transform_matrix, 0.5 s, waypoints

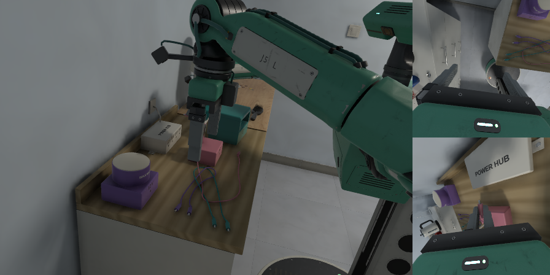R 684 -163 151, 19 61 -77, -7 -77 -63, 11. L 466 459 349, 0 0 -100, 0 -100 0, 110. Base. Camera 350 959 588, 20 -89 -41, -96 -27 12
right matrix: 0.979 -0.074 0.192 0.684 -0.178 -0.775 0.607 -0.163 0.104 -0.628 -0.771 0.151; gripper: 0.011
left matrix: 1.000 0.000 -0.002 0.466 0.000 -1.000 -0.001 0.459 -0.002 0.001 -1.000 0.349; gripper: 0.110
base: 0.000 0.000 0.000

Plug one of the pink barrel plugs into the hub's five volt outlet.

right matrix: 0.993 0.011 0.120 0.689 -0.071 -0.750 0.658 -0.151 0.097 -0.661 -0.744 0.047; gripper: 0.000
left matrix: 1.000 0.000 -0.002 0.466 0.000 -1.000 0.000 0.460 -0.002 0.000 -1.000 0.348
